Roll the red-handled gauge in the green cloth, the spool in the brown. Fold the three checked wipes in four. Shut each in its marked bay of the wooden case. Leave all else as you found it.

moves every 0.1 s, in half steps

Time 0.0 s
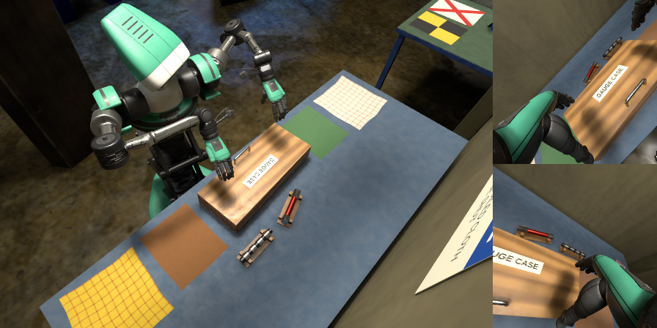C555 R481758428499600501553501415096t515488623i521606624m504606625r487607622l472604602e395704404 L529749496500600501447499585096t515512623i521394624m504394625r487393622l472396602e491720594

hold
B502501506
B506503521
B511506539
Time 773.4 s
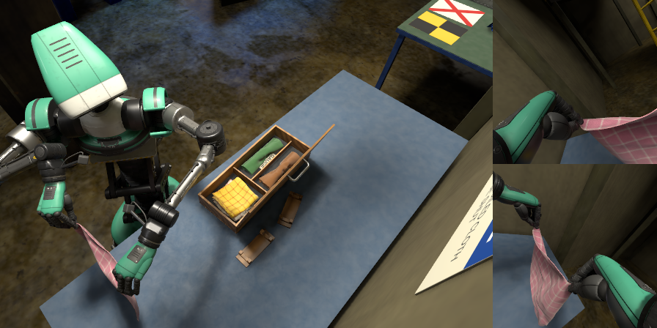C555 R374724353519595475492476403000t516546625i522554627m504546625r487547622l472549610e290721383 L423724308476587457542550576000t513453623i523453625m504454625r488453622l473451609e474709422

B456532480
B460529482
B465525484
B472521487
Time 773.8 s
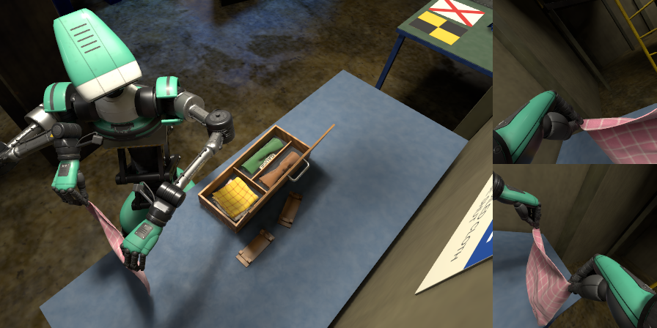C555 R377724370518595474487476404000t516546625i522554627m504546625r487547622l472549610e294721405 L424724323474587458546550574000t513453623i523453625m504454625r488453622l473451609e480709434

L498502494500500500500 B480515491
B489508495
L498504494
hold
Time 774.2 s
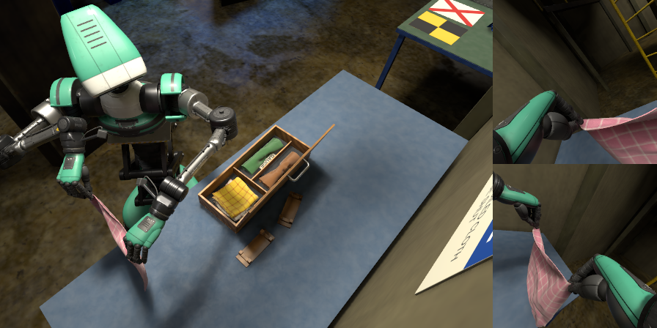C555 R378724374518595474486476404000t516546625i522554627m504546625r487547622l472549610e296721413 L424724327473587458547550573000t513453623i523453625m504454625r488453622l473451609e483709438

hold
hold
hold
hold
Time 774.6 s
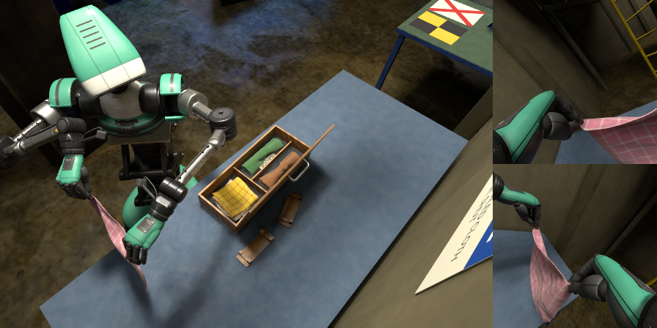C555 R378724374518595474486476404000t516546625i522554627m504546625r487547622l472549610e296721413 L424724326473587458547550573000t513453623i523453625m504454625r488453622l473451609e483709438

hold
hold
hold
hold
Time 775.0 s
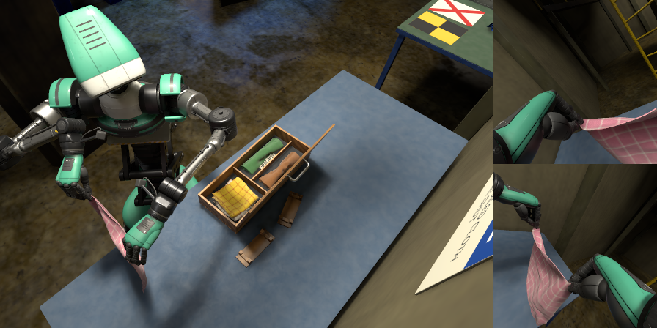C555 R378724374518595474486476404000t516546625i522554627m504546625r487547622l472549610e296721413 L424724326473587458547550573000t513453623i523453625m504454625r488453622l473451609e483709438

hold
hold
hold
hold
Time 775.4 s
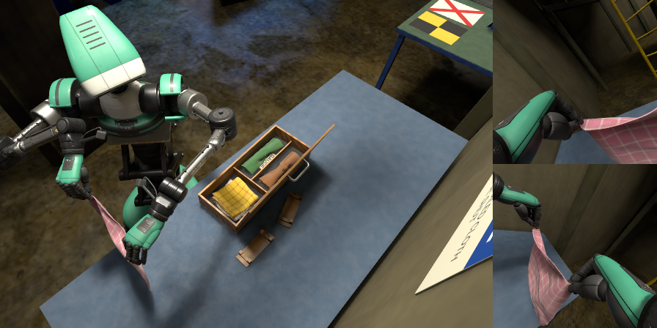C555 R378724374518595474486476404000t516546625i522554627m504546625r487547622l472549610e296721413 L424724326473587458547550573000t513453623i523453625m504454625r488453622l473451609e483709438

hold
hold
hold
hold
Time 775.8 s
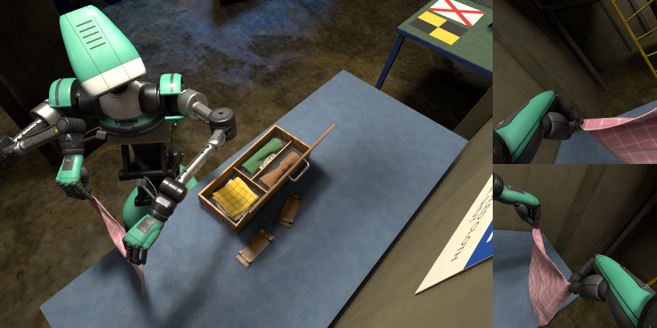C555 R378724374518595474486476404000t516546625i522554627m504546625r487547622l472549610e296721413 L424724326473587458547550573000t513453623i523453625m504454625r488453622l473451609e483709438

hold
hold
hold
hold
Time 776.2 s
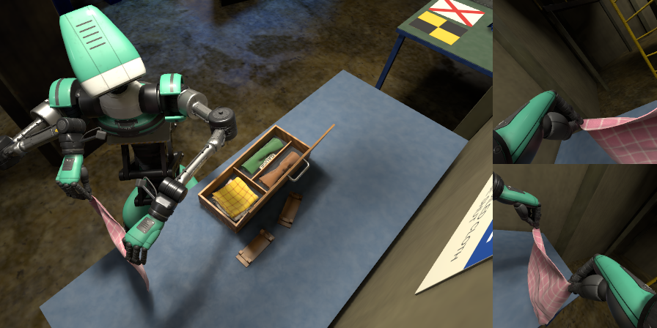C555 R378724374518595474486476404000t516546625i522554627m504546625r487547622l472549610e296721413 L424724326473587458547550573000t513453623i523453625m504454625r488453622l473451609e483709438

hold
R497500497 L499498498
R495500494 L495498494498498501500
R490500488 L493500488
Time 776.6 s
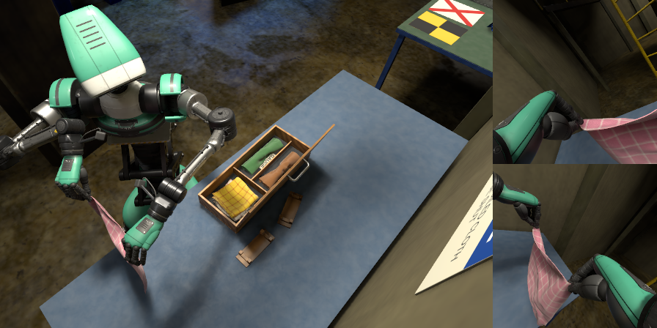C555 R377724373518595474486476404000t516546625i522554627m504546625r487547622l472549610e296721413 L423724325473586457546550573000t513453623i523453625m504454625r488453622l473451609e482709438

R485498481 L488500482497496500500
R480500472 L484500474496494501500
R475500466 L478500469494492502500
R470502463 L475502463495490504500
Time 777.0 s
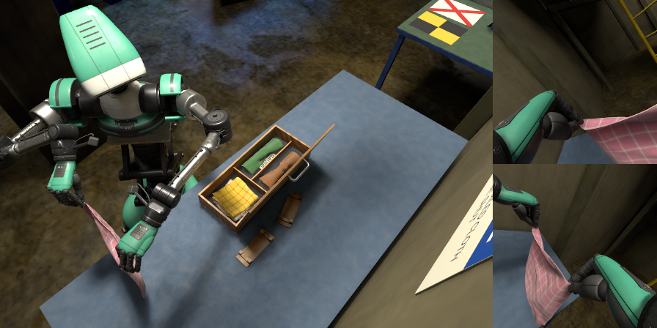C555 R373724367518595474486476404000t516546625i522554627m504546625r487547622l472549610e293722414 L420724320474585454542553574000t513453623i523453625m504454625r488453622l473451609e479708435

R469502461 L471502461493490503500
R467504460500502500500 L471502461493490503500
R467504460 L470502463493490503500
R466504461 L468502464494492502500
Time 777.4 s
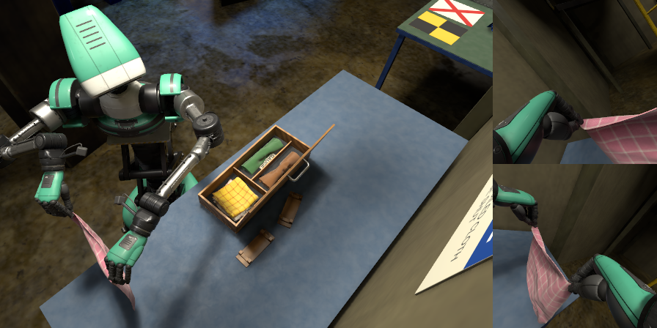C555 R366725358517595474485477404000t516546625i522554627m504546625r487547622l472549610e289724416 L414725311475582449536557574000t513453623i523453625m504454625r488453622l473451609e471708430

R464504462 L465502464494492502500e452492479
R459506459 L462506459e442500472
R456508456 L456506456e432516470
R455510457 L455510457
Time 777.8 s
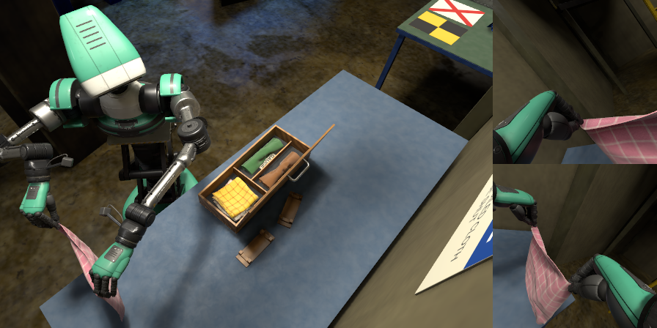C555 R358727350517595474485477404000t516546625i522554627m504546625r487547622l472549610e285726418 L406726303476581447533558574000t513453623i523453625m504454625r488453622l473451609e459709424

R460512463 L459514461
R471518474 L473518473
R487522487e489506509 L487524487
R501536502e489510509 L503536500500500500500
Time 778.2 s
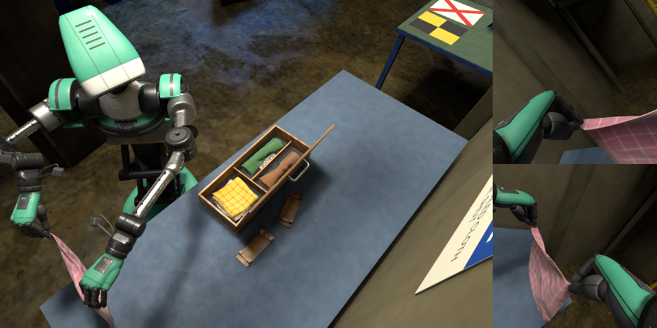C555 R353731345517595474485477404000t516546625i522554627m504546625r487547622l472549610e282728420 L401731298476581447533558574000t513453623i523453625m504454625r488453622l473451609e449714420

R513546513e491516508 L512546511
R519550518e495520504 L518550516
R521542519 L521542519502500499500
R524536524 L524534524
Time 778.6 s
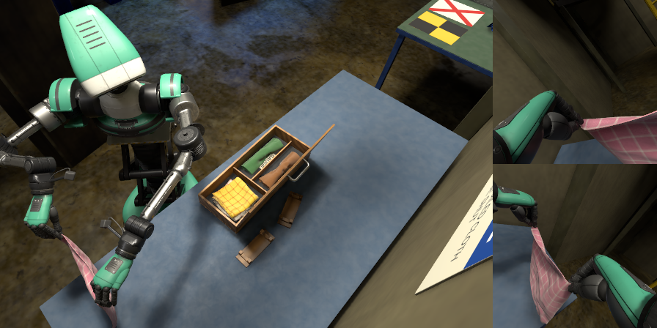C555 R357741348517595474485476404000t516546625i522554627m504546625r487547622l472549610e281731421 L404740301476582448534557575000t513453623i523453625m504454625r488453622l473451609e455715421

R528532531 L530530530
R533530535 L534528532502502499500
R535530534 L535530534
R534530532 L534530532
